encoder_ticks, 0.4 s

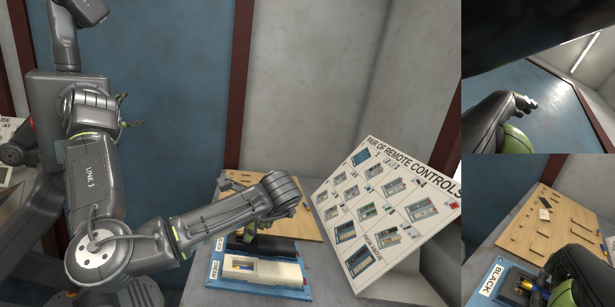R joints -15 57 34 96 95 -93 -49, 323 -460 47, -13 13 -98, 69 72 0, 0, tips 18 35 106, 19 55 108, 6 44 67, -10 42 59, -22 41 53. L joints -45 16 -17 138 6 66 -5, 218 147 264, 84 -24 49, 44 -24 -86, 96, tips 15 12 123, 21 -106 124, 4 -106 125, -13 -107 122, -28 -104 102. Torso joints 362. Base. Camera -18 -821 435, 56 76 -33, 81 -58 8
1881,2702,2430,3146,3132,992,1496,0,18,35,106,19,55,108,6,44,67,-10,42,59,-22,41,53,1539,2226,1852,3623,2116,2795,1995,96,15,12,123,21,-106,124,4,-106,125,-13,-107,122,-28,-104,102,362,0,0,2048

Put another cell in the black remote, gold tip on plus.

1880,2697,2420,3135,3128,992,1479,0,18,37,104,19,51,105,6,44,67,-11,42,59,-21,41,53,1538,2226,1852,3623,2116,2795,1995,96,15,12,123,21,-106,124,4,-106,125,-13,-107,122,-28,-104,102,362,0,0,2048
